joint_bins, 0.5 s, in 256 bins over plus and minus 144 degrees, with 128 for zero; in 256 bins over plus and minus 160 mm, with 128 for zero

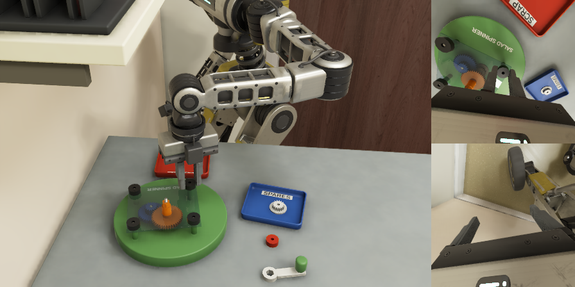R joints -41 9 -1 82 9 -40 0, 42 -272 459, 0 0 -100, 0 100 0, 110. L joints 75 86 -75 101 -91 90 99, 375 462 919, 0 0 -100, -100 10 0, 24. Torso joints 381. Base. Camera 660 1136 1532, -37 -73 -58, -89 45 0

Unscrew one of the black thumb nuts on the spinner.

128 128 128 128 128 128 128 255 126 128 130 128 128 128 178 0 127 128 128 128
